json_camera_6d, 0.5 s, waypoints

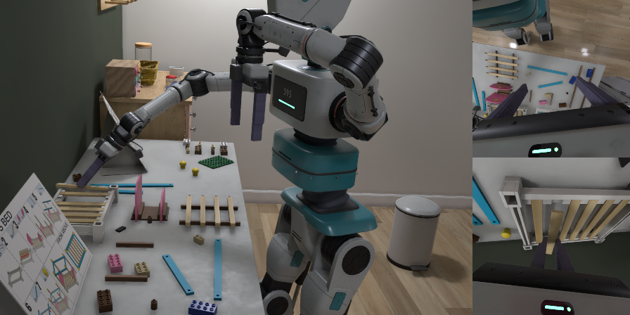R -514 85 1712, -64 76 4, 5 10 -99, 21. L 23 -75 1293, -6 94 33, 37 33 -87, 128. Base. Camera 772, 6 -94 -33
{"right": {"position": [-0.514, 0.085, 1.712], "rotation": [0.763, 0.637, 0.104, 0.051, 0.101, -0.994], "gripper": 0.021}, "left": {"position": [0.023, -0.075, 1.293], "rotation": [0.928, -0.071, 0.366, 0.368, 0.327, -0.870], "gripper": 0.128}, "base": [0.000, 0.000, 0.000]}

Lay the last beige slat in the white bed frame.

{"right": {"position": [-0.510, 0.100, 1.707], "rotation": [0.752, 0.646, 0.132, 0.091, 0.097, -0.991], "gripper": 0.000}, "left": {"position": [0.023, -0.075, 1.293], "rotation": [0.928, -0.072, 0.366, 0.368, 0.327, -0.870], "gripper": 0.128}, "base": [0.000, 0.000, 0.000]}
